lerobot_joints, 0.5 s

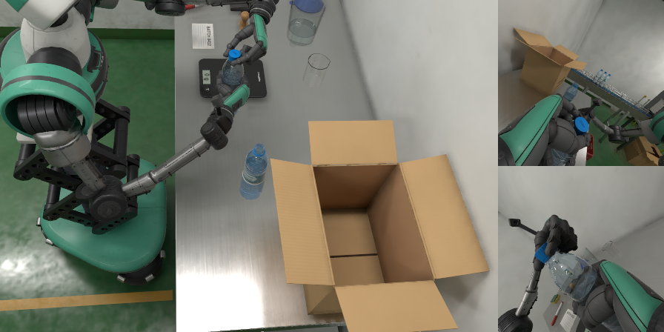R joints 17 18 -17 110 88 -50 32, 456 29 172, -26 96 -5, 96 26 5, 14, tips 15 29 120, 24 61 121, 5 55 119, -12 66 121, -27 73 108. L joints 67 19 -37 73 -63 91 -166, 459 -10 270, -79 -46 -40, -51 86 0, 9, tips 15 -29 125, 16 -64 126, 6 -44 73, -10 -40 66, -22 -39 60. Torso joints 292. Camera 341 -859 1126, 13 51 -85, 99 -9 10
{"right_j1.pos": 17.0, "right_j2.pos": 17.6, "right_j3.pos": -17.0, "right_j4.pos": 110.2, "right_j5.pos": 87.6, "right_j6.pos": -50.2, "right_j7.pos": 31.5, "right_grip.pos": 15, "right_thumb_x.pos": 14.9, "right_thumb_y.pos": 29.0, "right_thumb_z.pos": 120.1, "right_index_x.pos": 23.5, "right_index_y.pos": 60.9, "right_index_z.pos": 121.2, "right_middle_x.pos": 5.0, "right_middle_y.pos": 55.3, "right_middle_z.pos": 119.3, "right_ring_x.pos": -12.3, "right_ring_y.pos": 66.5, "right_ring_z.pos": 121.3, "right_little_x.pos": -26.6, "right_little_y.pos": 72.9, "right_little_z.pos": 107.9, "left_j1.pos": 66.7, "left_j2.pos": 19.5, "left_j3.pos": -36.6, "left_j4.pos": 72.6, "left_j5.pos": -63.4, "left_j6.pos": 90.7, "left_j7.pos": -165.9, "left_grip.pos": 10, "left_thumb_x.pos": 15.1, "left_thumb_y.pos": -29.5, "left_thumb_z.pos": 124.5, "left_index_x.pos": 15.6, "left_index_y.pos": -64.3, "left_index_z.pos": 125.9, "left_middle_x.pos": 6.1, "left_middle_y.pos": -43.5, "left_middle_z.pos": 73.1, "left_ring_x.pos": -9.7, "left_ring_y.pos": -40.0, "left_ring_z.pos": 66.2, "left_little_x.pos": -21.5, "left_little_y.pos": -38.8, "left_little_z.pos": 59.7, "t1.pos": 291.8}

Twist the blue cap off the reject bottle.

{"right_j1.pos": 17.5, "right_j2.pos": 17.8, "right_j3.pos": -17.2, "right_j4.pos": 110.3, "right_j5.pos": 87.2, "right_j6.pos": -50.5, "right_j7.pos": 32.4, "right_grip.pos": 0, "right_thumb_x.pos": 21.9, "right_thumb_y.pos": 71.1, "right_thumb_z.pos": 100.1, "right_index_x.pos": 19.8, "right_index_y.pos": 41.6, "right_index_z.pos": 115.6, "right_middle_x.pos": 5.0, "right_middle_y.pos": 55.4, "right_middle_z.pos": 119.4, "right_ring_x.pos": -12.3, "right_ring_y.pos": 66.2, "right_ring_z.pos": 121.5, "right_little_x.pos": -27.5, "right_little_y.pos": 67.3, "right_little_z.pos": 108.0, "left_j1.pos": 66.3, "left_j2.pos": 19.6, "left_j3.pos": -36.6, "left_j4.pos": 73.3, "left_j5.pos": -63.5, "left_j6.pos": 90.4, "left_j7.pos": -165.6, "left_grip.pos": 0, "left_thumb_x.pos": 23.3, "left_thumb_y.pos": -81.2, "left_thumb_z.pos": 90.6, "left_index_x.pos": 25.4, "left_index_y.pos": -16.0, "left_index_z.pos": 92.6, "left_middle_x.pos": 6.0, "left_middle_y.pos": -45.6, "left_middle_z.pos": 65.8, "left_ring_x.pos": -9.6, "left_ring_y.pos": -40.2, "left_ring_z.pos": 60.5, "left_little_x.pos": -20.4, "left_little_y.pos": -40.4, "left_little_z.pos": 55.0, "t1.pos": 291.9}
